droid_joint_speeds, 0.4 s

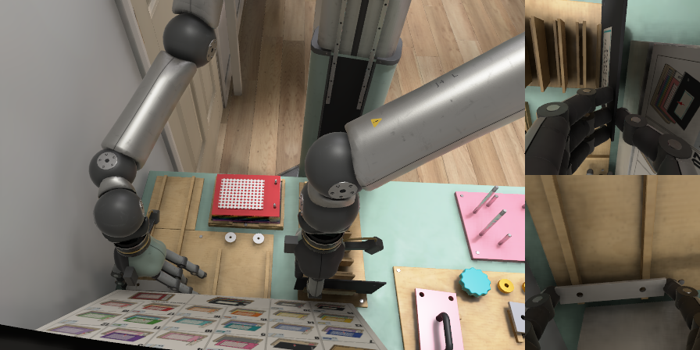R joints 21 11 3 60 -39 -70 -69, 594 -297 19, 14 5 -99, -20 98 2, 104, tips 0 -63 146, 23 97 134, 0 59 148, -23 93 137. L joints 83 3 -121 73 -57 -2 -6, 537 10 122, 6 1 -100, 98 20 6, 0, tips 0 9 145, 23 -7 147, 0 -7 146, -23 -7 147. Torso joints 913. Base. Camera 793 0 783, -55 -17 -82, -26 96 -2

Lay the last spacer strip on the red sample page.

[0.00, 0.00, 0.00, 0.00, 0.00, 0.00, 0.00, 0.29, 0.000, -0.007, -0.001, 0.000, -0.015, 0.009, 0.000, 0.008, -0.001, 0.000, -0.010, 0.007, 0.01, 0.01, 0.00, 0.01, 0.00, 0.00, 0.00, 1.00, 0.000, 0.000, 0.000, 0.000, 0.000, 0.000, 0.000, 0.000, 0.000, 0.000, 0.000, 0.000, 0.000, 0.000, 0.000, 0.000]
